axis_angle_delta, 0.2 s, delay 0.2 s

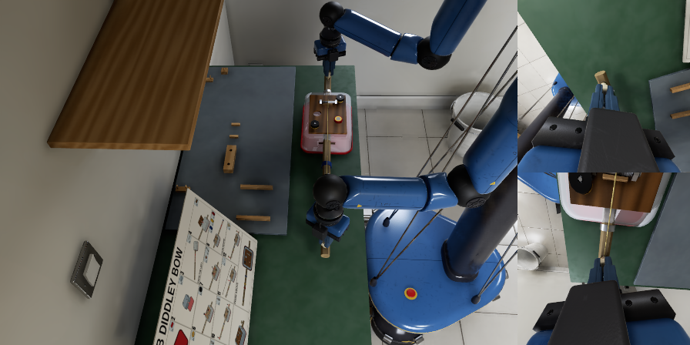R 424 -372 101, 0 -1 -100, 96 27 -1, 7. L 440 276 98, -1 1 -100, 85 -53 -1, 7. Base. Camera 493 830 1142, 11 -59 -80, -99 -8 -8

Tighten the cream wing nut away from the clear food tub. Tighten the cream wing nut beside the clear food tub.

right position: 0.2 0.1 -0.1; rotation: 0.04 -0.02 -1.00 36.4; gripper: 0.0
left position: -0.1 -0.2 0.0; rotation: -0.02 -0.01 -1.00 36.7; gripper: 0.0
base: 0.0 0.0 0.0
